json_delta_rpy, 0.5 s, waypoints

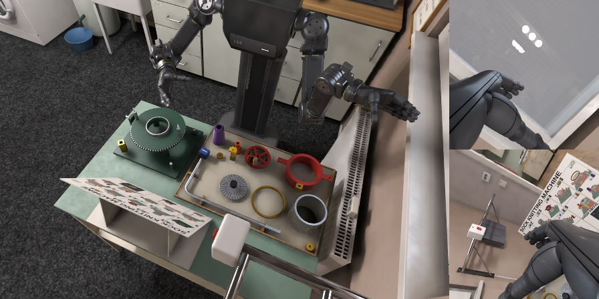R 534 -104 380, 28 95 15, 91 -22 -35, 81, tips 13 -10 103, 18 89 104, 3 90 105, -11 90 102, -24 88 86. L 479 477 491, 89 46 5, 46 -87 -15, 81, tips 13 10 103, 18 -89 104, 3 -90 105, -11 -90 102, -24 -88 86. Base. Camera 1048 242 981, -52 -19 -83, -39 92 4

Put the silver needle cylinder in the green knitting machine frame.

{"right": {"position": {"x": 0.0, "y": -0.1, "z": 0.1}}, "left": {"position": {"x": 180.9, "y": -71.3, "z": -129.9}, "rotation": {"roll": -16.9, "pitch": 32.1, "yaw": -45.1}, "thumb": {"thumb_x": 0.0, "thumb_y": -0.1, "thumb_z": 0.0}, "index": {"index_x": 0.0, "index_y": 0.1, "index_z": 0.0}, "middle": {"middle_x": 0.0, "middle_y": 0.1, "middle_z": 0.0}, "little": {"little_x": 0.0, "little_y": 0.1, "little_z": 0.0}}}
